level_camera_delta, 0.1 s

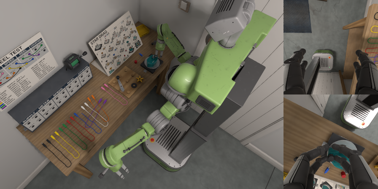R 187 1227 1005, 0 100 0, -20 0 -98, 5, tips 18 -11 146, 18 11 146, -18 16 147, -18 -15 147. L -94 1119 166, 0 100 1, -79 -1 62, 126, tips 18 74 147, 18 -74 147, -18 -74 147, -18 74 147. Base. Camera 1309, 4 88 47, 100 -4 0

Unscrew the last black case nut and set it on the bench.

R500500504500479500495t500514493i500479489m500474487r500525487 L500500500 B500500500
